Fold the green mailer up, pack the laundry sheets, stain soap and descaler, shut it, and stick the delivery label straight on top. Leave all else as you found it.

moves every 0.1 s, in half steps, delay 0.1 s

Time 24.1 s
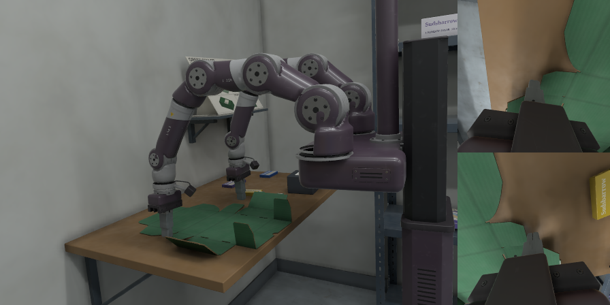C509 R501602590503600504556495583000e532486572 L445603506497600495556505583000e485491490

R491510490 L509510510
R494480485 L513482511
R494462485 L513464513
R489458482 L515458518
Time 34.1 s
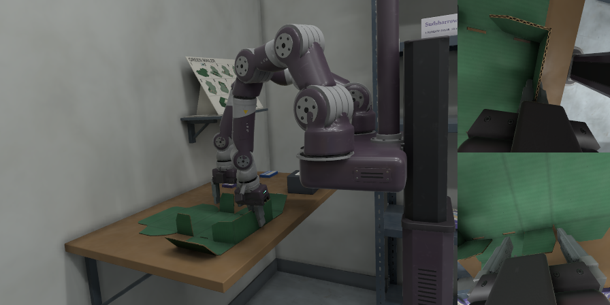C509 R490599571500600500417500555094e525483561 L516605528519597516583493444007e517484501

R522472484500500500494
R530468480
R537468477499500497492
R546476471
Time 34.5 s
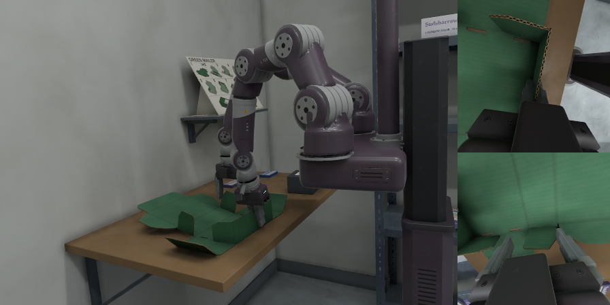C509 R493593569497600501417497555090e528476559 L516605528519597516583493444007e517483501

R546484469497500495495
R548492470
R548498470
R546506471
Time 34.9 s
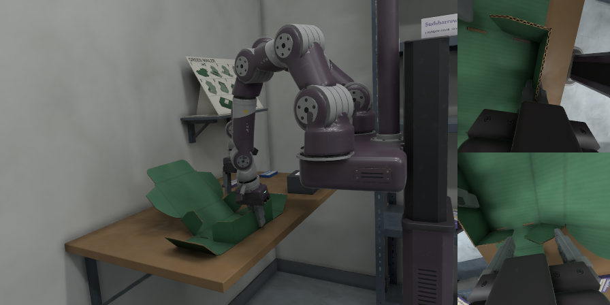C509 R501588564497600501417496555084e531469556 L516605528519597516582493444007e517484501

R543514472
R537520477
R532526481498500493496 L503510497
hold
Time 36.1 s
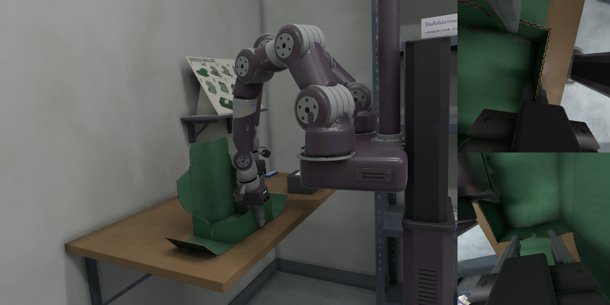C509 R511591558498600500417498555060e532468553 L516605528519597516583494444007e517484501

L489460494497486495500
Re497508503 L476420484499474497494e494424475
L468408470498466499500
L458420461496460499500
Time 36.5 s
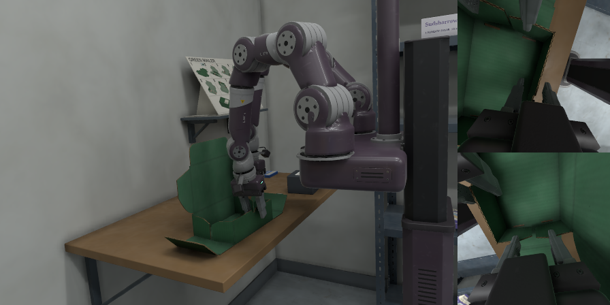C509 R511591558499600500417499555060e532468553 L513595525518597518589492455034e516476499

L444450447493452496500
R502508501501500498508 L429476436490444492500
L419494428488438492500
R504510499 L415500425487436494500
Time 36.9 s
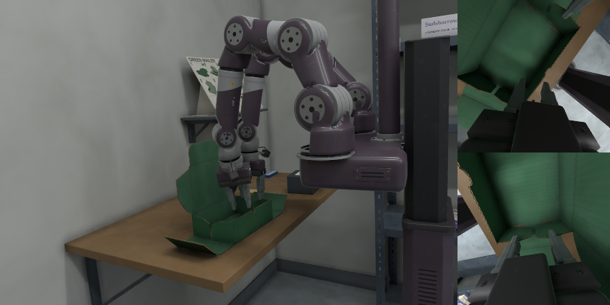C509 R511590558498600501417498555067e532468553 L500586514515597520599487489035e512465489

L416502423487436496500
L417502421487436496500
L418500424487436496500
L418500424487436496500
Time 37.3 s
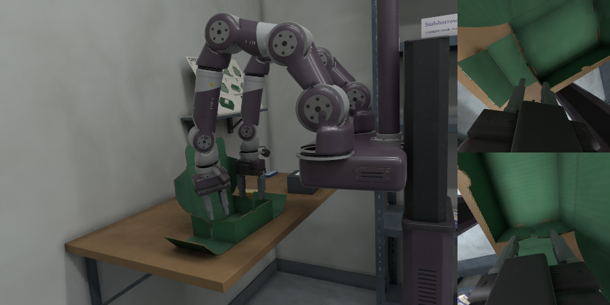C509 R511590558498600501417498555067e533468553 L483586498511598518592483535035e501465480

L416502423487436494500
L417504421487436494500
L427516423489446494500
L438532428493458496500
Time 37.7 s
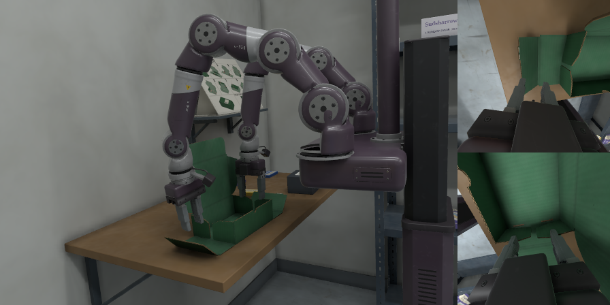C509 R511590558499600501417498555067e533468553 L469587484509599514571483569035e491467470

L457560446497476497500
L478578465501490498500
L493558483
hold
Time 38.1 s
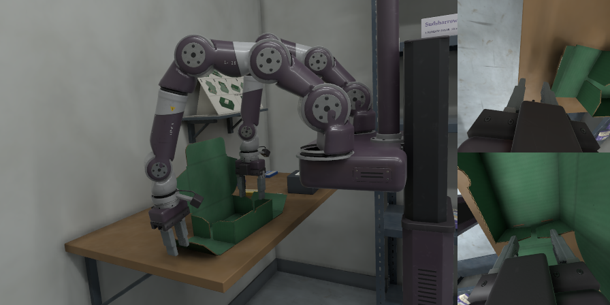C509 R511590558499600501417498555067e533468553 L459600472511598515555482582035e483478462

R504512499
L502498501
hold
hold
L499498502
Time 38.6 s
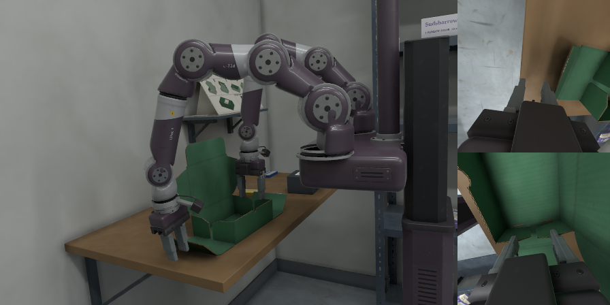C509 R511590558499600501417498555067e533468553 L459601472510598515555482582035e482481461

hold
hold
L502500501
hold
hold
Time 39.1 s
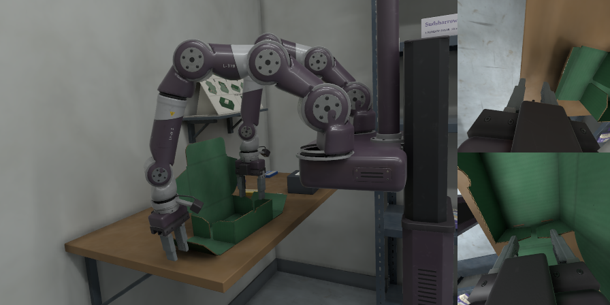C509 R511590558499600501417498555067e533468553 L459601472510598514555483582035e482481462

L516494527506500496505
L532492551513500492515
L539490560516500491500
R504512499498500499500 L542488558516502491511
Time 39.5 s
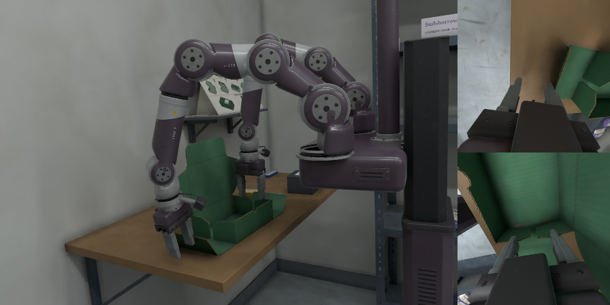C509 R511590558499600501417498555067e533468553 L463600478513597520554476581049e482481463

L538476555516500489500
L536464550516500489500
L533460547511500493500
L535464548
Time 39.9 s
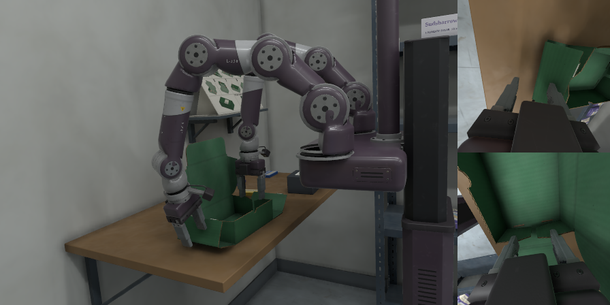C509 R511590558499600501417499555067e533468553 L469596488519594529552465578060e484478467

L536474550
L537482553501500498492
L538492551
L535496548
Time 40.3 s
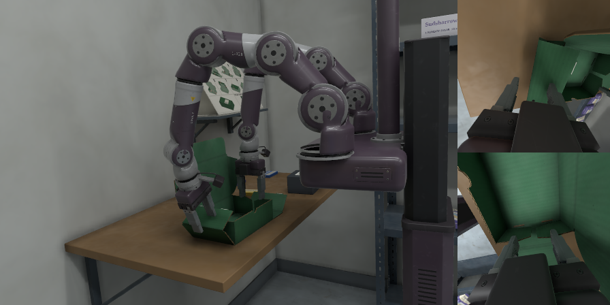C509 R511590558499600501417499555067e533468553 L477590499520593530552463577051e489473473

L532502544
L529506539
L526514530486502497500
L523520520472502497493
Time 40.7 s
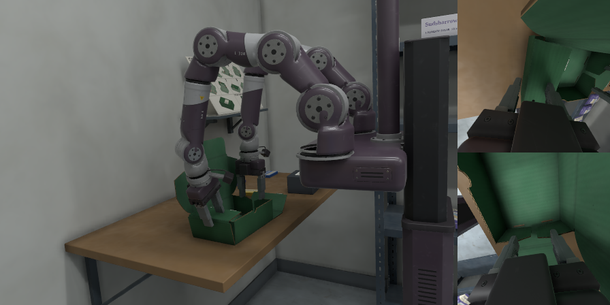C509 R511590558499600501417499555067e533468553 L483591508521593530552464578052e493472480

L519530513464502494500
L516536503462504494500
L511536493460506493500
L510532489461506491489
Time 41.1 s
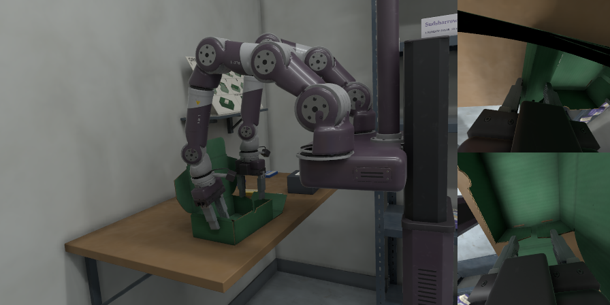C509 R511590558499600500417499555067e533468553 L486597509526597505553482583045e493476492

L507524485461506489500
L510520484467506485491
L508512482473504480500
L508510482479502480490
